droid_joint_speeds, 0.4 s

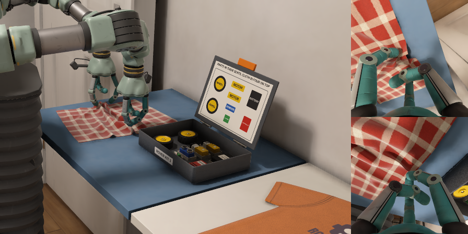R joints 99 -1 -116 80 -98 79 -53, 500 59 818, 0 -1 -100, 29 -96 1, 11, tips 0 28 102, 5 -1 143, -6 3 144. L joints 100 53 -118 112 -116 82 141, 449 289 811, 1 0 -100, -28 96 -1, 46, tips 0 -29 102, 28 -16 147, -27 -16 146. Torso joints 294. Base. Camera 94 -1545 1494, 30 88 -37, 95 -30 6

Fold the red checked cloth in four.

[0.00, 0.00, 0.00, 0.00, 0.00, 0.00, 0.00, 1.00, 0.000, -0.001, -0.006, 0.000, 0.000, 0.000, 0.000, 0.000, 0.000, 0.00, 0.00, 0.00, 0.00, 0.00, 0.00, 0.00, 0.66, 0.000, 0.000, 0.000, 0.014, -0.006, 0.000, -0.012, -0.007, 0.000, 0.000, 0.000, 0.000, 0.000]
